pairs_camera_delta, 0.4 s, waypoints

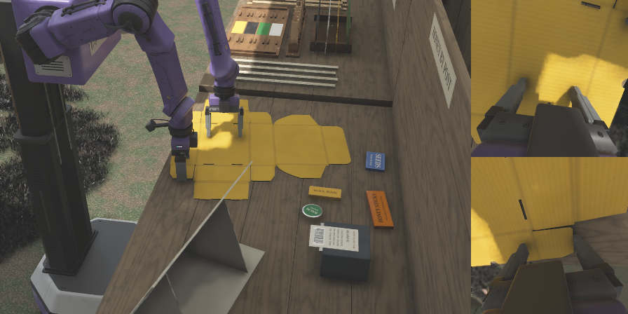R -155 25 1716, 0 78 62, -1 62 -78, 92. L -36 -79 1876, -1 94 34, -100 -1 1, 91. Base. Camera 1011, 0 -83 -56

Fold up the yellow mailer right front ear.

R: position x=+2 y=-16 z=-18 rotation rx=+8.4 ry=+0.2 rz=-0.1 grip=-2 | L: position x=+0 y=+10 z=+6 rotation rx=-0.4 ry=-0.1 rz=+0.0 grip=+1 | base forward=+0 left=+0 turn_left=+0.0
